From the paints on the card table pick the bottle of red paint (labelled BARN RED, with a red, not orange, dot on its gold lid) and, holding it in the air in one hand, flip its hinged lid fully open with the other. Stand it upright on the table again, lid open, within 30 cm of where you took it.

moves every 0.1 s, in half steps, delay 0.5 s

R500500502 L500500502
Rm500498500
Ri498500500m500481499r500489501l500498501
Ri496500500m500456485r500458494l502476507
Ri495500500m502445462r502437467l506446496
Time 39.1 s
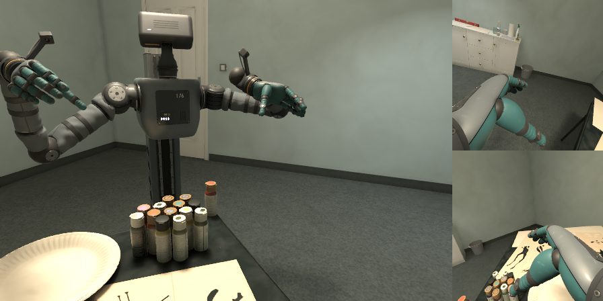C517 R425512378581558497523463410096t515488623i521606624m504606625r487607622l472604602e370554426 L544521425510559420401514498096t515512623i521394624m504394625r487393622l472396602e558529502

Rm502460457r503450448l507439468
Ri498500500m502483470l505462455
Rm501496487l501489465
Rm500499494l500500486
Ri500499500m500500495r500501495l500501494 Lr500501500
R513502507499496504500t500506501i500494501 L505512495496502501500t500494501i500506501m500506500r500506500l500504502
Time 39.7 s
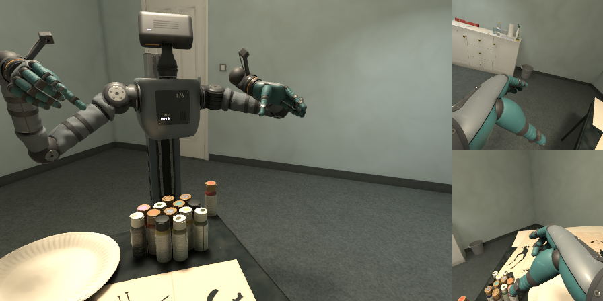C517 R425512378581558497523463410073t515488623i516605624m505547591r489543590l477549597e370554426 L544521425510559420401514498096t515512623i521394624m504394625r487393622l472396602e558529502

R530510513498488508500t500511501i500489501 L514530485491504502500t500489501i500511501m500512500r500512500l500509504
R551518518495480511500t500512501i500486501 L521552474485504503500t500488501i500512501m500512500r500512500
R567526522494472515500t500513500i500486500 L520572468479506501500t500494500m500506500r500506500l500504502
R572528526495470519500t500513500i500487500 L498578475479508501500t500487501i500506501m500503500r500505500l501505502
R574528526495470519500t500512500i500494500 L464578487481506502500t500498500i500501500m500503500r500503500l501504502
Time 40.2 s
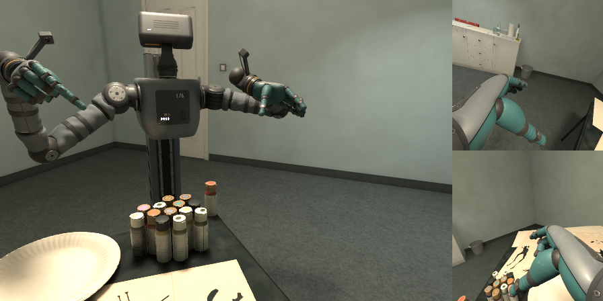C517 R426512379580559498524463410069t515489623i516603624m506544575r490540567l478538560e370554426 L544522425509558419401513498096t515511623i521396625m504395625r487395622l472397603e558530503

R572528526496470517500t500506500i500496500 L439570498483506502500t500492500i500503500r500503500e483550492
R572530526496470517500t500501500 L429564503485506503500t501477498i500512500m500507500r500502500e479552485
R574530526494470517500t500511499i500486499m500500499r500500498l500501498 L428560507487504501500t500501500i500498500m500501500e474560479
R574530526494470517500t500501500i500499500m500500501r500500499l500501500 L425556511489504502500i500497499m500501500e467564476
R574528526495470519500t500510499i500491499m500500499l501500499 L423554512489504502500t499514500i500495499m500499500e462564478
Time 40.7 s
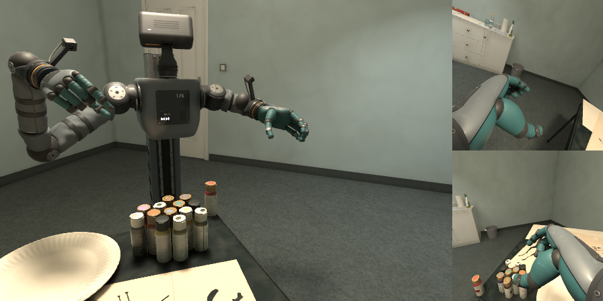C517 R443519385569571514551466421038t515510624i516582625m506544574r490540566l478539560e373551421 L544540417504544410401512502071t515494625i521410626m504407625r488408622l473407608e556540512

R574528526495470519500t500496500i500506500m500500501r500500501l501500501 L423552512489504502500e449572488
R575530528494470517500 L421552510489504502500e438576500
R575530528494472517500 L423552510489504502500e430574510
R570526525496474517500 L427550511489504502500
R564524524496474516500 L433546513492504500500
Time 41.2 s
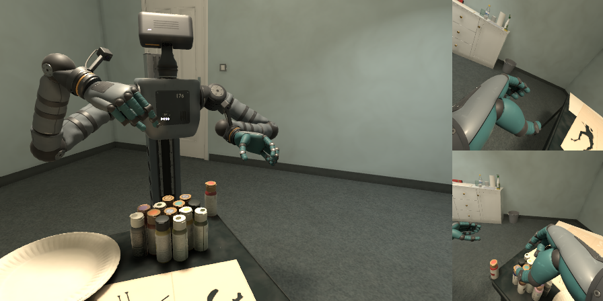C517 R463528392548583528577474442027t515517624i515575625m506544574r490540565l479539559e385548412 L524557419499533406401511505068t515494625i521411625m504411625r488410622l473408608e548557507

R555522521495478511500 L442538509492504500500
R543518517496484509500 L453530507494502501500
R528510513499490506500 L470518505496502501500
R511504507500496502500 L489508503
hold
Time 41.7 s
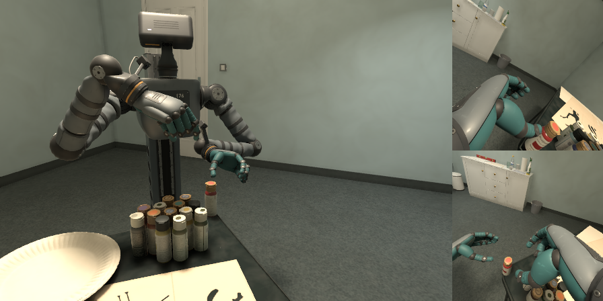C517 R482537400525591534593487467033t515514624i515580625m506544575r490540566l479539560e404544406 L503570421496524403401510507070t515496625i521411625m504411625r488410622l473408608e531574508

hold
hold
hold
hold
R499498504
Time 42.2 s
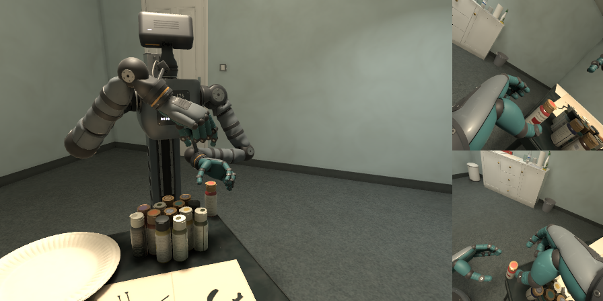C517 R488540402517592535597492475033t515514624i515580625m506544575r490540566l479539560e411542406 L496575422494521402401510508070t515496625i521411625m504411625r488410622l473408608e526578508

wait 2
L499500498i500501500l500502501
L496510481t500495500i500506500m500506500r500506500l500507501
L495520462t500489500i500511500m500511500r500511500
L496522448t501490500i500505500m500503500r500506500e487502460
L495518443t500501500m500501500r500501500
L495512453t500499500i500502500m500503500r500502500l500504500
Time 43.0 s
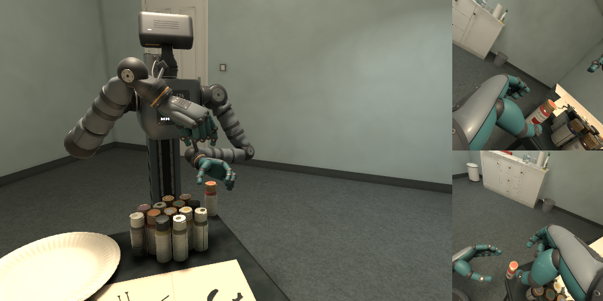C517 R488539402517592535596491475033t515514624i515580625m506544575r490540566l479539560e411543406 L496575422494521402401510508070t515496625i521411625m504411625r488410622l473408608e526578508

L497506470t500490499i500507500r500503500
L499500485t502471494i500516498m500508498
Lt500499500i500501500m500501500
Lt500509501i500495500
Lt499516502i500493501
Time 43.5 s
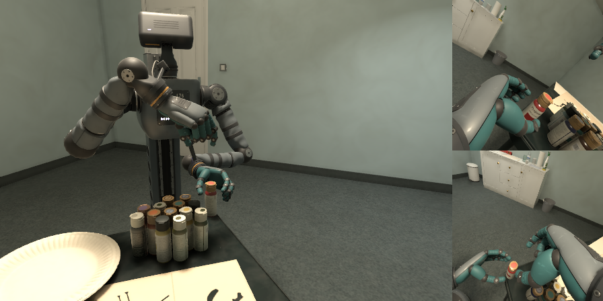C517 R488539402517592535596491475033t515514624i515580625m506544575r490540566l479539560e411543406 L495580409494520402401510508056t515488625i521418625m504417625r488418622l473415609e522579499

Lt500506500i500497500
hold
Lt500499500
L499500504
hold
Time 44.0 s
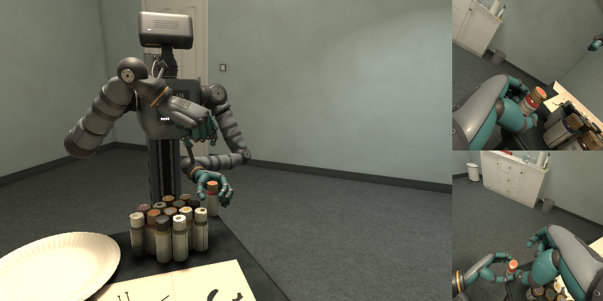C517 R488539402517592535596491475033t515514624i515580625m506544575r490540566l479539560e411543406 L495580406494521402401510508044t515482624i521423625m504422625r488421622l473419609e522579498

hold
L500498502
hold
L501498502t500494500i500505500m500506500r500506500l500505500
L507500504t500489500i500511500m500511500r500511500l500511500
L509500504t500488500i500512500m500512500r500512500l500511500
Lt500489500i500512500m500512500r500512500l500511500
Lt500498500i500505500m500501500r500505500l500505500
Lt501489497i500504498m500502498r500503500l500503500
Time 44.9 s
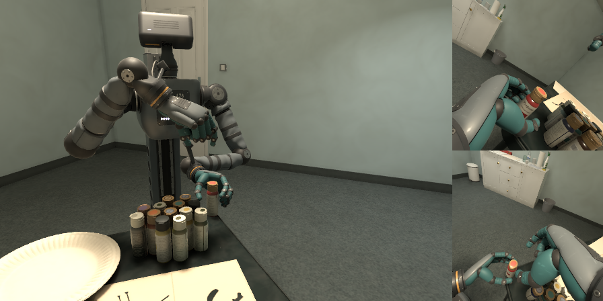C517 R488539402517592535596491475033t515514624i515580625m506544575r490540566l479539560e411543406 L495580407494521402401510508048t515485624i521422625m504422625r488421622l473419609e522579498

Lt502477493i499508497m500504497
Lt503470489i499513496m500507497
R509504506499498504500 L500492502t502473490i499514496m500508497r500505498
R523512514498494508500 L500476502t501473490i500517495m501511497r501506498l500502500
R535528519497492512500 L500454502t501474491e506494485
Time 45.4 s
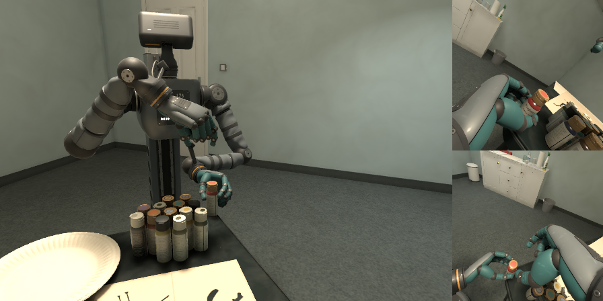C517 R488539402517592535596491475033t515514624i515580625m506544575r490540566l479539560e411543406 L496580407494521402401510508029t515477625i521433626m504433626r488436622l473434609e523578499

R538548522497492512500 L500436502e507490479
R529552517498494508500 L500434502e503492478
R510546509 L500448502e500494482
R500532502 L500466502
hold
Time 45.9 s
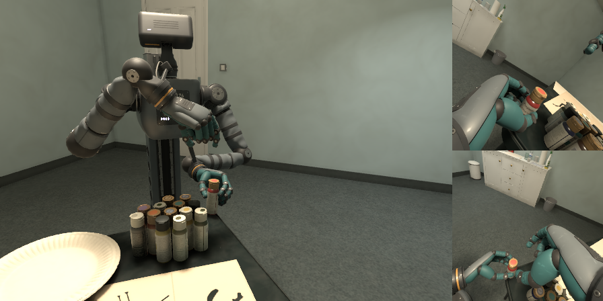C517 R491542404513593534597495478033t515514624i515580625m506544575r490540566l479539560e415542406 L496577407494521402401510508025t516472624i521432625m504432626r488437622l472435609e523578498

hold
hold
R503498505493506504500t500507500i500495500
R506498508487512509500t500512500i500489500
Rt500512500i500489500
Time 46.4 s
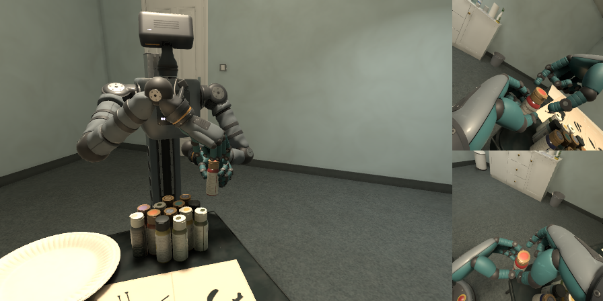C517 R496553406507594534598500481033t515514624i515580625m506544575r490540566l479539560e417546408 L496564407494521402401510508025t517473624i522433625m504433626r488437622l472436609e524577494

R501498504498502501500t500510500i500489500 Lt500473490m500510496
Rt500509500i500490500
Rt500498500i500499500
Rt500503499i500497499m500500498r500500499l500500499
Rt501508497i501493497m500500497r500500497l500500497
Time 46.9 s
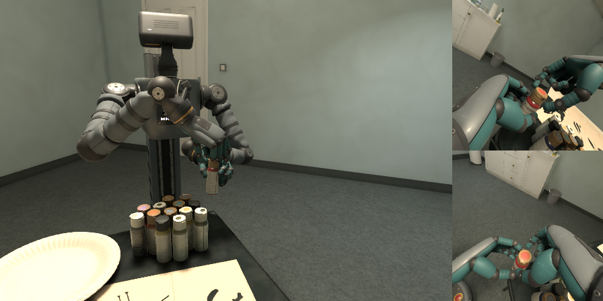C517 R497553407505596528597502476021t515522624i515573625m506544575r490540566l479539560e418545407 L496564407494521402401510508025t517473624i522433625m504433626r488437622l472436609e524577494

R500494502t501511497i501491497m500500497
R500488502t501513497i501489497m500500497r500500497l501500497
R501484502m500500497r500500497l501501498
R501482502m500500497r500500497l501501498 Lt498473490r500504499
R501482502t501510498i502488497m500500497r500500497l500500498
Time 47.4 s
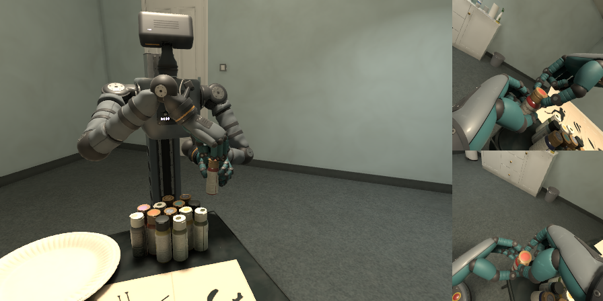C517 R497553407505596528597502476014t515526624i515566625m506544574r490540566l479539559e418545407 L496564407494521402401510508025t516473624i522433625m504433625r488437622l472436609e524577494

R501482502m500500497r500500497l500500498
R500492502500500502500t501504499i501495499m500500497l500500498
Rt500501500m500500497r500501498l500501498
Rt500498501i500502501 Lt501472490i499514496r500506498
Rm500501499r499502499
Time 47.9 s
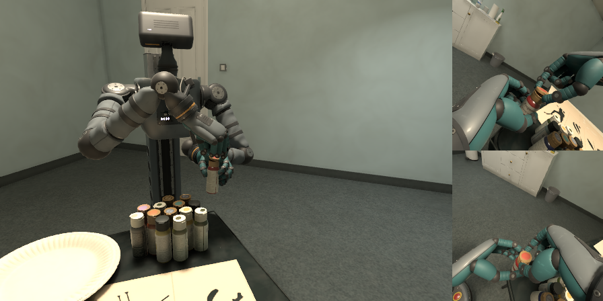C517 R497550407504596528597503476009t515530623i515565625m506544569r490540561l479540555e419543407 L496563407494520402401510508025t516473624i522433625m504433625r488437622l472436609e524577494

Rt500500501i499500501m500501501r499501500l500500501
Rm500500501
Rt500501500i500498500r500500501
R500500502t500502499i500497499m500500501
R506498499t500500499i500499500m500500502r500500502l501500501
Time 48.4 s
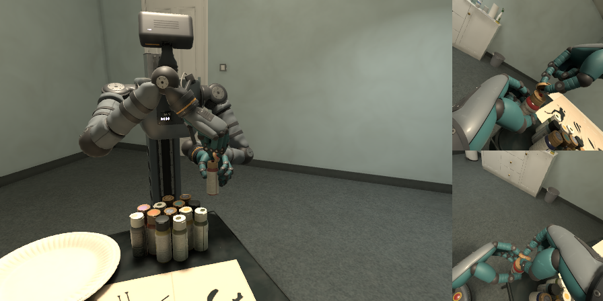C517 R497548407504596528597503476001t516535623i517558624m506544564r491541558l479541552e420542406 L496564407494521402401510508025t514473624i521434625m504433625r487436622l472436609e524577494

R517494498t500495501i500505501m500498504r500500503l501498503
R523492497t499491501i499509501m500498505r500499504l501498504
R523492497t499491501i499509501m500498505l501498503
R524494495m500500502r500500502l500500502
R526496494t500498500m500500502r500500502l500500502
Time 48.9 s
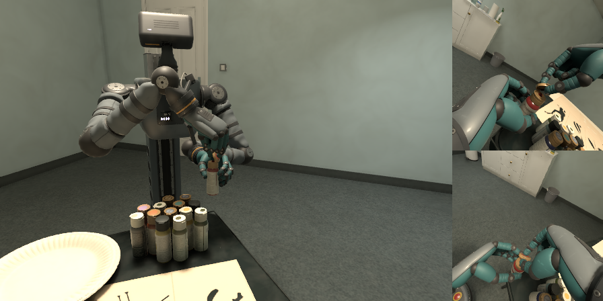C517 R498549407504596528597503476000t516536623i516558624m507544566r490542558l478541553e420541406 L496564407494521402401510508025t514473624i521434625m504433625r487437622l472436609e524577494

R528502494m500501502r500500502
R526510496r500500502l500500502
R519514496 Lt502472490r501506498
R511516497m500501501r500499501
R506514499
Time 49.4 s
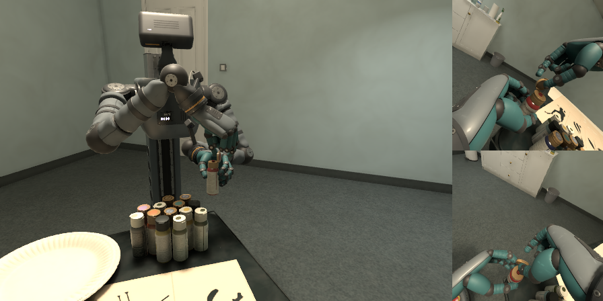C517 R504547405504596528597503476014t514526624i515567626m507542572r490541563l479539557e426538407 L496564407494521402401510508025t514473624i521434625m504433625r487437622l472436609e524577494

hold
R500492502
R499478504
R499478504
hold
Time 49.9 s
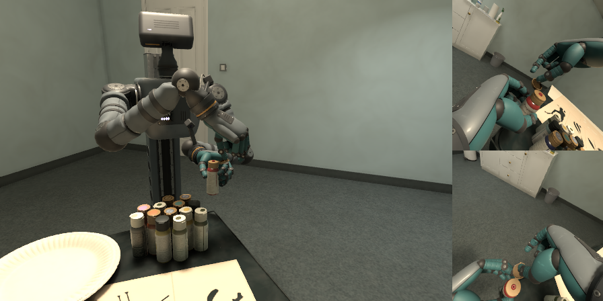C517 R510550404504596528597503476015t515526624i515568626m507543574r490540566l479539560e430538408 L496564407494521402401510508025t515473624i521434625m504433625r487437622l472436609e524577494

hold
hold
R488482499 L492512490504500499500
R472466495e480480489 L484528480507500498500
R445464489e457476481 L481544475507500496500
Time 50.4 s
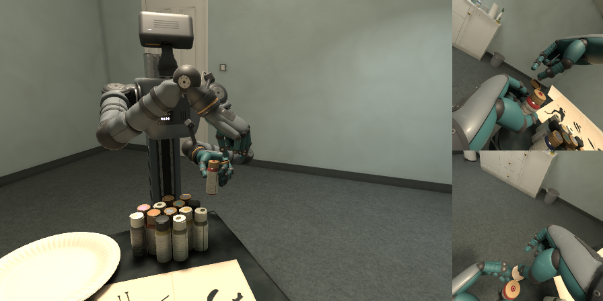C517 R510547404504596528597503476015t515526624i515568626m507543574r490540566l479539560e431536408 L496564407494521402401510508025t516473624i521433625m504433625r487438621l472436609e524577494

R425468486 L483554477509500496500
R423472488 L488550489
R431478489 L496540499
R443482490 L501530502t499473491i499515495
R457486492 L501520502e502498499
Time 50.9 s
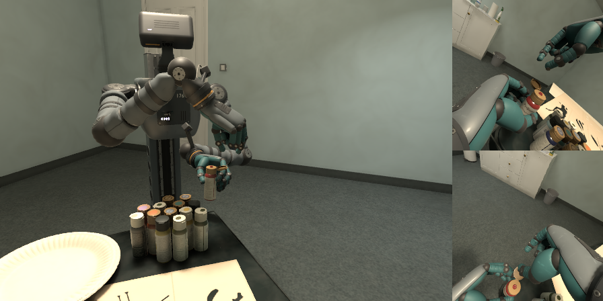C517 R504542402504596528597503476015t515526624i515568626m507543574r490540566l479539560e426533405 L494570403494525403401511509025t516473624i521433625m504433625r487438621l472436609e521578492

R476492496
L500502502
hold
hold
hold
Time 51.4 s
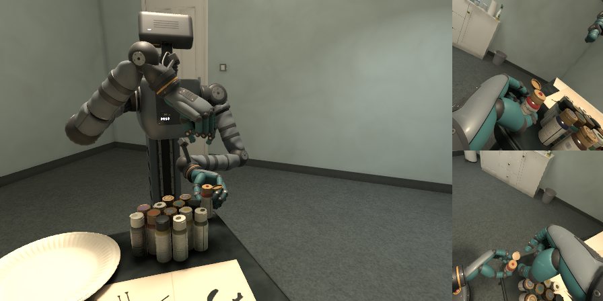C517 R487536399504596528597503476015t515526624i515568626m507543574r490540566l479539560e413533403 L493580401495527404401512509025t516474624i521434625m504433625r487438621l472436609e519579493

Lt499478494i500511497m500507498r501503499
Lt500493498i500504499m500502499r500501500
Lt500501500i500499500m500499500r500499500l500499500
Lt500501500i500499500m500499500r500499500l500498500
Lt500501500i500498500m500498500r500498500l500497500
Lt500502500i500498500m500498500r500497500l500497500
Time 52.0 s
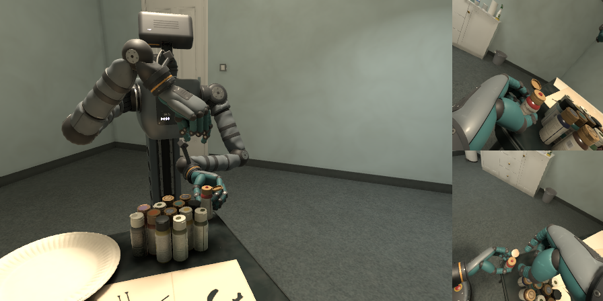C517 R486536398504596528597503476015t515526624i515568626m507543574r490540566l479539560e413533403 L493580401495527404401512509025t516474624i521434625m504434625r487438621l472436609e519579493

Lt499506500i500494500m500495500r500493500l500493500
Lt499509500i500490500m500491500r500489500l500487500
Li500492500m500492500r500488500l500488500
Lt500504500l500492500
Lt500501500
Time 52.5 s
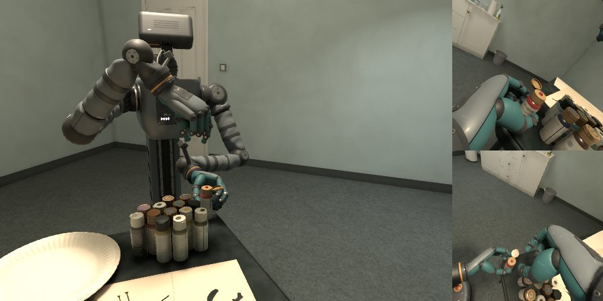C517 R486536398504596528597503476015t515526624i515568626m507543574r490540566l479539560e413533403 L493581401495527404401512509031t516477624i521431625m504431625r488435622l472433609e519579493

hold
L501498504
L502498519
L503496538
L513488559
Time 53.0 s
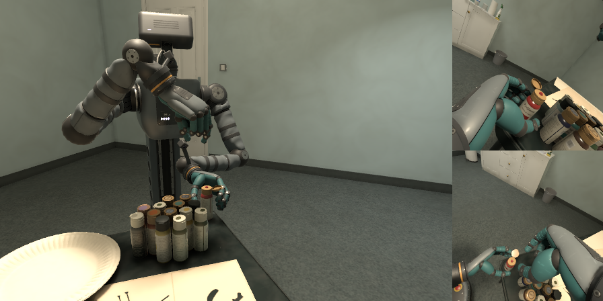C517 R486536398504596528597503476015t515526624i515568626m507543574r490540566l479539560e413533403 L493581401495527404401512509049t515485624i521422625m504422625r488421622l472419610e519579493

L522476571
L533466561e544484541
L541460543e547476528
R500500502 L539462528
L530470522
L516482512
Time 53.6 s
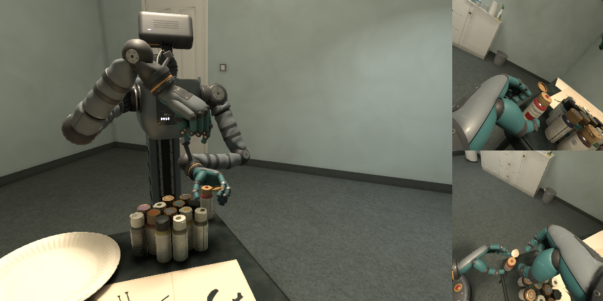C517 R486536398504596528597503476015t515526624i515568626m507543574r490540566l479539560e413533403 L495579411495528404401512509049t515485624i521422625m504422625r488421622l472419610e523578502

hold
hold
hold
hold
hold
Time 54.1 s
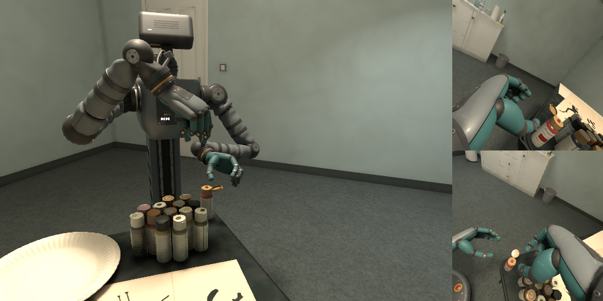C517 R486536398504596528597503476015t515526624i515568626m507543574r490540566l479539560e413533403 L504569421494528404401512509049t515485624i521422625m504422625r488421622l472419610e532573508

hold
hold
hold
hold
hold
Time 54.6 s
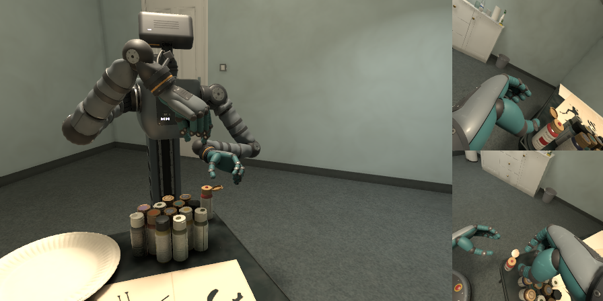C517 R486536398504596528597503476015t515526624i515568626m507543574r490540566l479539560e413533403 L504569421495527404401512509049t515485624i521422625m504422625r488421622l472419610e532573508

hold
hold
hold
hold
hold
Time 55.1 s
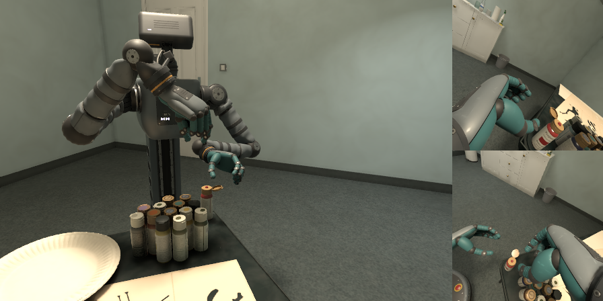C517 R486536398504596528597503476015t515526624i515568626m507543574r490540566l479539560e413533403 L504569421495527404401512509049t515485624i521422625m504422625r488421622l472419610e532573508

done
